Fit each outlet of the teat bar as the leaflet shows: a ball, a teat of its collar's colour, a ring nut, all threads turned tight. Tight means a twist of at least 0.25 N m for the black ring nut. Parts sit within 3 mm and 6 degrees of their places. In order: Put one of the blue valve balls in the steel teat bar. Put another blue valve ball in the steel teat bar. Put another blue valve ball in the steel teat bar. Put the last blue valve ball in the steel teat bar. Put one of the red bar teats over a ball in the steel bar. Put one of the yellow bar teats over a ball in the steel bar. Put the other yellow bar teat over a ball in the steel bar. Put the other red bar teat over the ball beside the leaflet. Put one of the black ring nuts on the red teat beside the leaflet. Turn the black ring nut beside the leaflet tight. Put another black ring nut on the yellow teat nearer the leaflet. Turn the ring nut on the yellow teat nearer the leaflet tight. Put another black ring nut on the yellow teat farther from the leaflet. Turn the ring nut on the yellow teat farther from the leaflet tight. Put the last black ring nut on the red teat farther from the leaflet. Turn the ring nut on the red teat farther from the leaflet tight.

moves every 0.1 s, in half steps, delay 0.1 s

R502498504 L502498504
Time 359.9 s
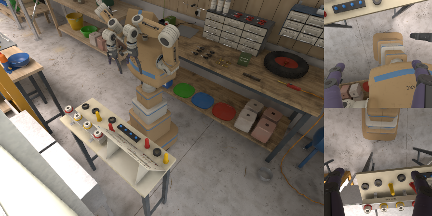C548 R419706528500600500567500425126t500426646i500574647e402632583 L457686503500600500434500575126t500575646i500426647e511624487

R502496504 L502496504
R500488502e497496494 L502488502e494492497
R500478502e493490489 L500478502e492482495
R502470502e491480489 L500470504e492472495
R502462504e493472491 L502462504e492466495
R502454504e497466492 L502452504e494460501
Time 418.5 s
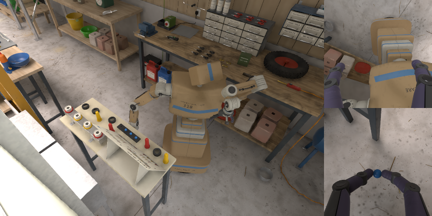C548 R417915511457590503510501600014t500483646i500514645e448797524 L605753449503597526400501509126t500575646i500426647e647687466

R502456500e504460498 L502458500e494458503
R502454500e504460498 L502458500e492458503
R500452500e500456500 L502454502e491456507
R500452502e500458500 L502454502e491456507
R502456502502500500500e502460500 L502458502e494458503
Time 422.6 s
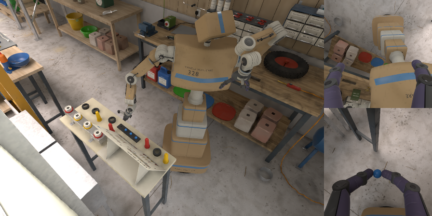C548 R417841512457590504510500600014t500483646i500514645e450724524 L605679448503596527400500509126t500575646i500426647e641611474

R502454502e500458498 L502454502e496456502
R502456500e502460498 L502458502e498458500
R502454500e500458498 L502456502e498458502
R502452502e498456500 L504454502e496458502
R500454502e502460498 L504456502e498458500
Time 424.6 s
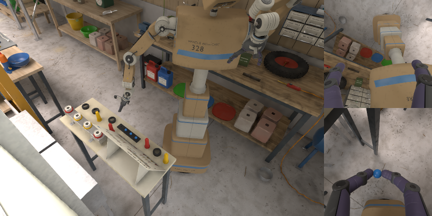C548 R417799512457590504510500600014t500483646i500514645e452680522 L605637448503596527400500509126t500575646i500426647e642566475

hold
hold
R502494502500502500500
R500488504498508498500
R497480506494516495500
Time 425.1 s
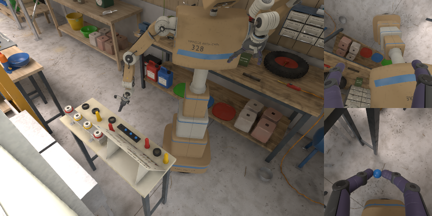C548 R417799512457590505511500599014t500483646i500514645e451680522 L605637448503596527400500509126t500575646i500426647e642566475

R495470511493522493500
R490456515493528491500
R488442519493530491500 L504498502
R485432523493528491500
R483426522493528491500
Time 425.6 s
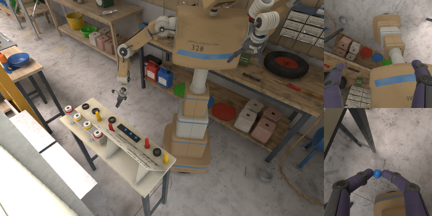C548 R414788515465593508533505594014t500483646i500514645e443670526 L605637448503596527400501509126t500575646i500426647e642565475

R483424524493528491500t500504499i500494498
R485426527493528491500
R483426526493528491500t500505499i500493498
R483426524493530489500t500505498i500492497
R483426524493530489500
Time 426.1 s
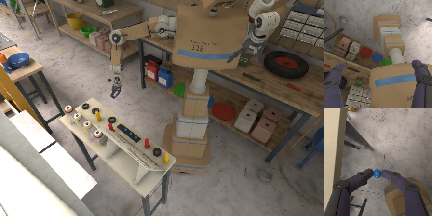C548 R409768522476597510559507580013t500483646i500514645e432646531 L605637448503596527400501509126t500575646i500426647e642566475

R483426526493528491500
R483426526493528491500
R485426527493528491500i500494498
R485426527491528491500i500493498
R485430527491530491500i500492497
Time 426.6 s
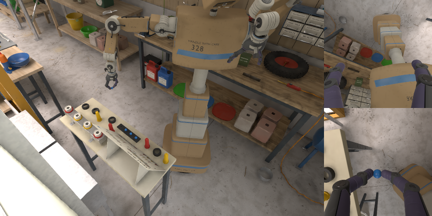C548 R405751528485598508577507563013t500483646i500514645e430629530 L605637448503596527400501509126t500575646i500426647e642566475

R485436523493530489500
R488446521493528489500t500504499i500493498
R490452519493528491500i500494498
R492462515493528491500t500503499i500496498
R493468511493528491500i500496499
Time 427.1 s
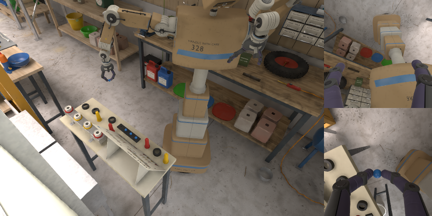C548 R401735533496600504593502537014t500483646i500513645e431614529 L605637448503596527400500509126t500575646i500426647e642566475

R497478508493522493500
R499484506494516495500
R502492504
hold
hold
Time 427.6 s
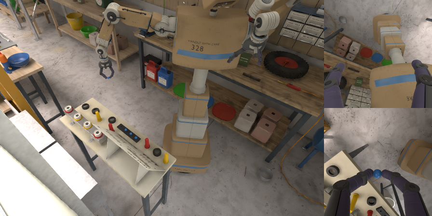C548 R400733534500600501597500526014t500483646i500514646e431613530 L605637448503596527400500509126t500575646i500426647e642566475

hold
hold
hold
R506498503
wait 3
B501497500
B503489500
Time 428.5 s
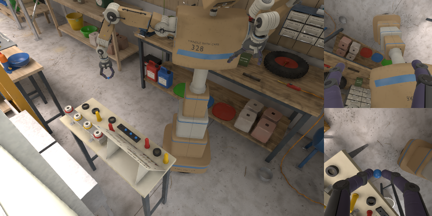C548 R401733534500600501597500526014t500483646i500514646e431613530 L605637448503596527400500509126t500575646i500426647e642565475

B505478500
B508466499
B510455499
B512447499
B513443499
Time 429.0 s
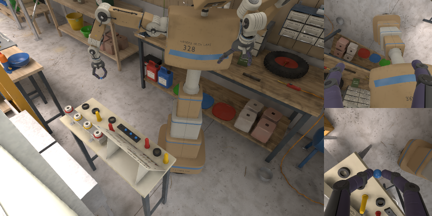C548 R384733532500600501597500526014t500483646i500514646e417614529 L588637446503596527400500510126t500575646i500426647e627566473

B514440499
B514439499
R506494503 B513442500
B512447500
B511454499
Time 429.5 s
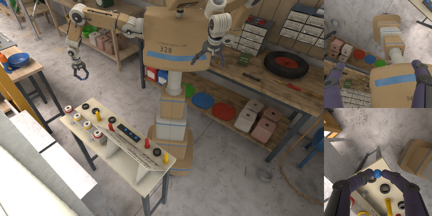C548 R351733528500600501597500526014t500483646i500514646e385613525 L555637442503596527400501510126t500575646i500426647e596566469

B509463499
B506474500
B503486500
hold
hold
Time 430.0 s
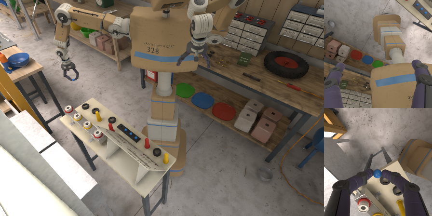C548 R336733527500600501597500525014t500483646i500514646e367612523 L540637440503596527401501510126t500575646i500426647e579565466

hold
hold
hold
hold
hold
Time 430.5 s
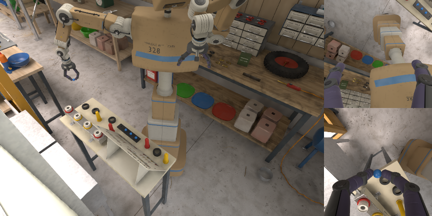C548 R336733527500600501597500525014t500483646i500514646e367613523 L540637440503596527401501510126t500575646i500426647e577566466

hold
R505496489500498502500
R504498468498496502500
R501498440498494500500
R501500416500492500500
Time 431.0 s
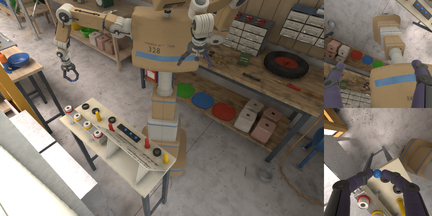C548 R337733522500600500596500527014t500483646i500514646e367613522 L541637440503596527401500510126t500575646i500426647e578565466

R503500400500492500500
R504502392500494500500
R504504390500494500500
R502508394500492502500
R498510409500494502500 L502498504
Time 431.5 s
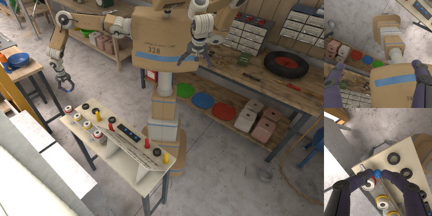C548 R337735490499600500594501535014t500483646i500514646e366625518 L540637440503596527401500510126t500575646i500426647e578565466

R502510426500496500500e511638493
R513516439500494498500e516608462
R511522437500492500500
R511524457500492500500t500504499i500494498
R506516479t500503499i500495498
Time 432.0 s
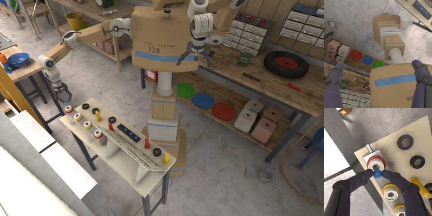C548 R337741475501600500592500539014t500483646i500514646e369648513 L540637440503596527401500510126t500575646i500426647e578565466

R503510494500498502500
hold
hold
hold
hold
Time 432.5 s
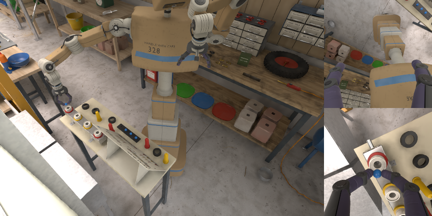C548 R337743473500600500591500541014t500483646i500514646e370651508 L540637440503596527401500510126t500575646i500426647e578565466

hold
hold
R504494504
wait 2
R506496505
hold
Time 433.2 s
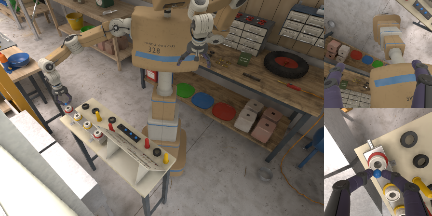C548 R337743473500600500591500541014t500483646i500514646e370651509 L540637440503596527401500510126t500575646i500426647e578565466

hold
R506506505
R506516505
R506524505
R504524502
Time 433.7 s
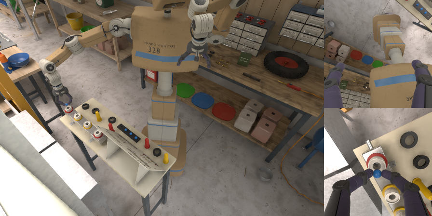C548 R337746473500600500591500541014t500483646i500514646e371653508 L540637440503596527401500510126t500575646i500426647e578565466

R504518502
R504512502
hold
hold
hold
